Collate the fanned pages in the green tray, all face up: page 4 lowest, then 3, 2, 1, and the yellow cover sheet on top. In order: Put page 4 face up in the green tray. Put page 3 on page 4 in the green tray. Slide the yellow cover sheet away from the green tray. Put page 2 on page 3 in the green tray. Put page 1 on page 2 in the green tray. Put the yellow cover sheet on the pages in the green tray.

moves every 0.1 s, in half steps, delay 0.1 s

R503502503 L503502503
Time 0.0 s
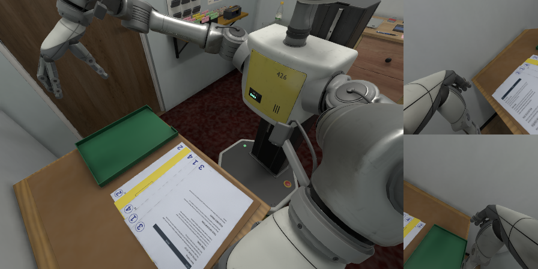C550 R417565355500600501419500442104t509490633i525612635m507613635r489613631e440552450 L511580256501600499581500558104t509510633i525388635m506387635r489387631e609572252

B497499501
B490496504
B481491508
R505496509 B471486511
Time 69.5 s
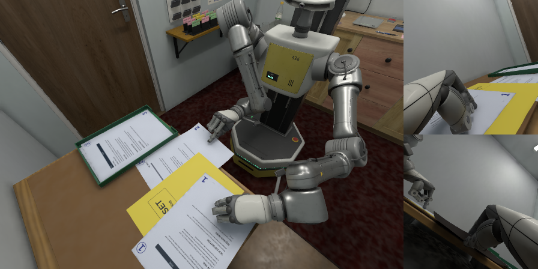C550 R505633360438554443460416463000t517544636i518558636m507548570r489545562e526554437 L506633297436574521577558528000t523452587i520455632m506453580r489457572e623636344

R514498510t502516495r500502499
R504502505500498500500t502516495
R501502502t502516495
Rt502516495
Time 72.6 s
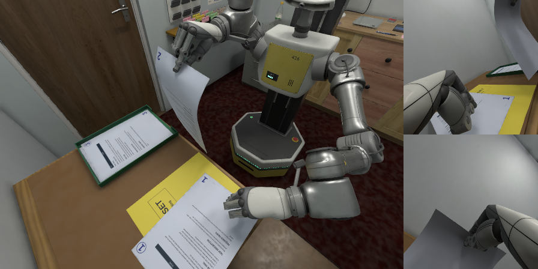C550 R480559359442566452450424458000t517543635i518558636m507549568r489547560e517525479 L516620295447583517584551517000t522453587i519451634m506453580r489457572e627626341

R396504520t502516495 L565444490481514477500
R395504521500498500500t502516495e456526515 L565446490481514477500
R396504518500498500500t502516495e461528511 L565448490483514477500
R398504518499498498500t502516495e460532507 L557452493483512479500
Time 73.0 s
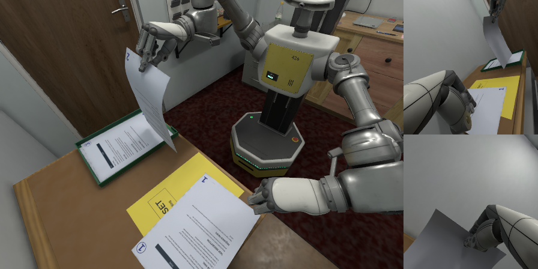C550 R454559363444567451450426456000t517543635i518558636m507549568r489547560e504532485 L532607291465593508594535500000t523452587i519449634m506453580r489457572e631608338

R398506520501498497500t502516495e461534504 L549460494487510482500
R405504519t502516495e466532500 L537472497491508486500
R418504516500498500500t502516495e470530494 L523482500492504490500
R442502511t502515494e478524493 L511490500496502495500
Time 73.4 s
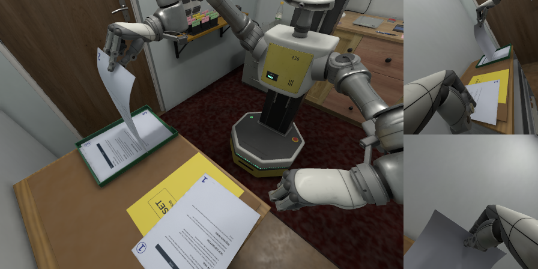C550 R433560366445568452449427454000t517544636i518558636m507549568r489547560e497538487 L541601290475597502596525492000t523452587i519449634m506453580r489457572e632600338

R462502508t502515494e486518492
R484500504t502515495e493512492
Rt502516495e497508493 L501502504
Rt502516495
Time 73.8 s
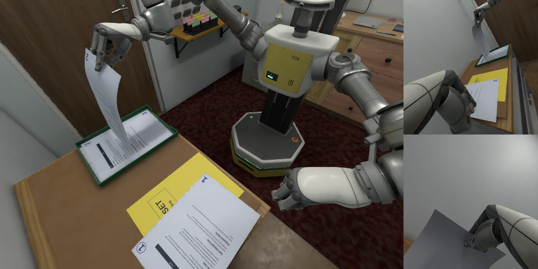C550 R428561367446568451449427454000t517543635i518557636m507549568r489547560e495540487 L541600289476597502597524492000t523452587i519449634m506453580r489457572e632599338

Rt502516495
Rt502516495
R501502504t502516495
R503502503t502516495 L501502502
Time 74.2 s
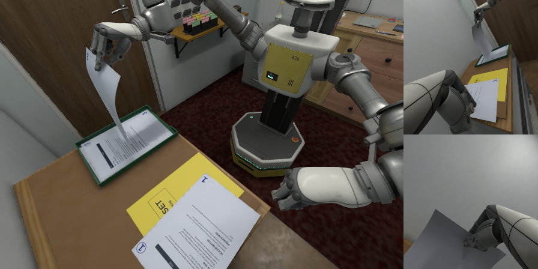C550 R428560367445568451449427454000t517543635i518558636m507549568r489547560e495540487 L541600290476597502597524492000t523452587i519449634m506453580r489457572e632599338

R504502505t502515494
Rt502515494
R503502503t502515495
Rt502516495
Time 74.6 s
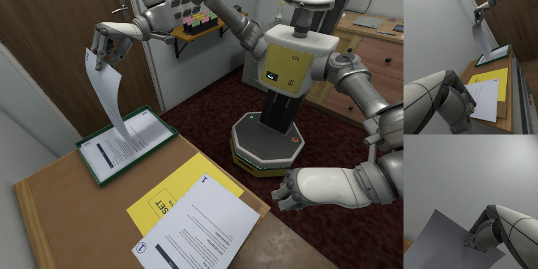C550 R428560367445568451449427454000t517543635i518557636m507549568r489547560e495540487 L541601289476597502597524492000t523452587i519449634m506453580r489457572e632599338

Rt502516495
Rt502516495
Rt502516495
Rt502516495
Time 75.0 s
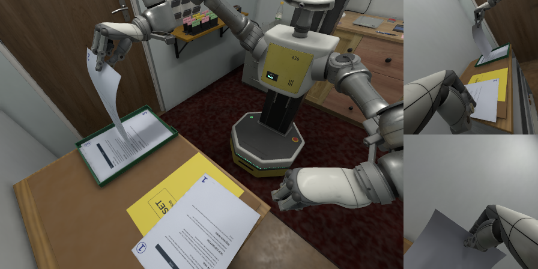C550 R429561367445568451449427454000t517543635i518558636m507549568r489547560e495540487 L541601289476597502597524492000t523452587i519449634m506453580r489457572e632599338

Rt502516495
Rt502515494
Rt502515494
Rt502515495
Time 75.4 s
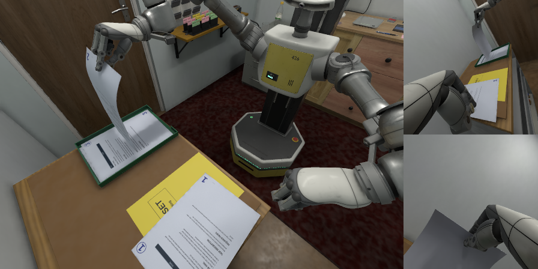C550 R429561367445568451449427454000t517543635i518558636m507549568r489547560e495540487 L541601289476597502597524492000t523452587i519449634m506453580r489457572e632600338

Rt502516495
Rt502516495
Rt502516495
Rt502516495
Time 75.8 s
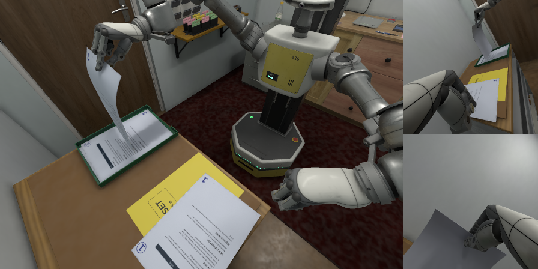C550 R429561367445568451449427454000t517543635i518558636m507549568r489547560e495540487 L541601289476597502597524492000t523452587i519449634m506453580r489457572e632600338

Rt502516495
R504504505t502516495
R508512510498498501500t502515494
R517524517497498503500t502515494
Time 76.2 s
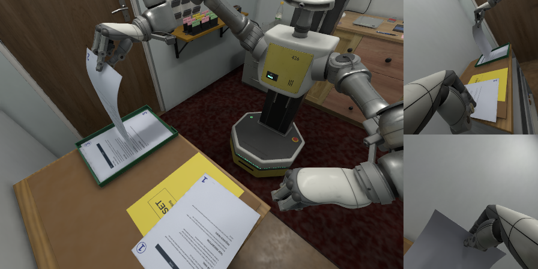C550 R429561367445568451450427454000t517544636i518558636m507549568r489547560e495540487 L541601289476597502597524492000t523452587i519449634m506453580r489457572e632600338

R532536528495500504500t502515494
R546542542495500504500t502516495
R560542556t502516495
R567540564t502516495e499492554
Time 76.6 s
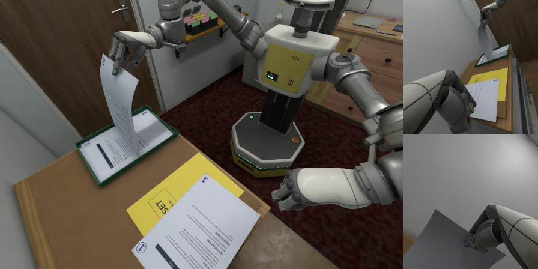C550 R437569374444565448452424456000t517543635i518557636m507549568r489547560e494540495 L541601289476597502597524492000t523452587i519449634m506453580r489457572e632599338

R570544565500502500500t502516495e500492551
R567548564t502516495e498498546
R564556561502500499500t502516495e495504538
R561564558t502516495e492508531
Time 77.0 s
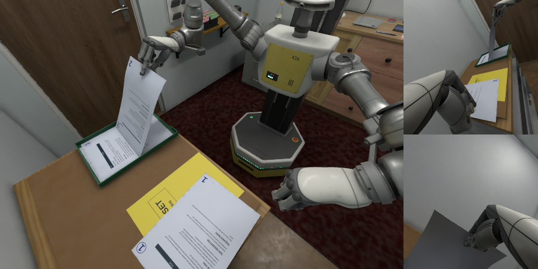C550 R454579389443564448453423457000t517543635i518558636m507549568r489547560e492539510 L542601289476597502597524492000t523452587i519449634m506453580r489457572e632600338

R555570554t502516495e490510519
R548578546503502497500t502516495e490512506
R534584532507502495500t502515494e488516490
R517588517508500493500t502515494e484518476
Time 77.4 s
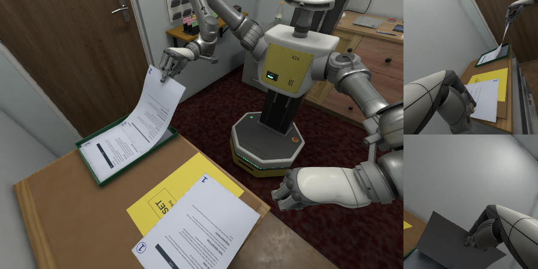C550 R464595399444565449452424456000t517544635i518558636m507549568r489547560e490542512 L542601289476597502597524492000t523452587i519449634m506453580r489457572e632600338

R494586496509500490500t502515494
R475576480511500489500t502516495
R459564464512500487500t502516495
R451550457512500487500t502516495
